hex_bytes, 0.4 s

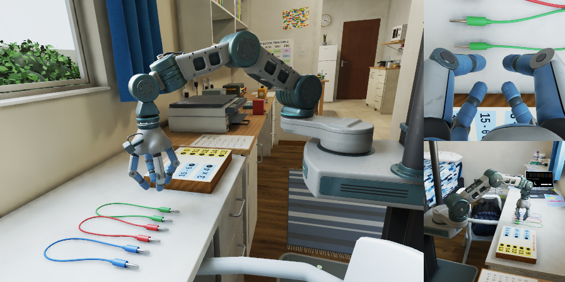R -175 307 626, 0 100 0, -47 0 88, 38, tips 0 -29 158, 28 0 158, 0 28 157, -28 0 158. Base. Camera 1140, -2 30 95, 100 5 0

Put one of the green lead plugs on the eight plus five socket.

8747499A8800800800E358008877C973D8007AA80073B7A78C38007AA800800800
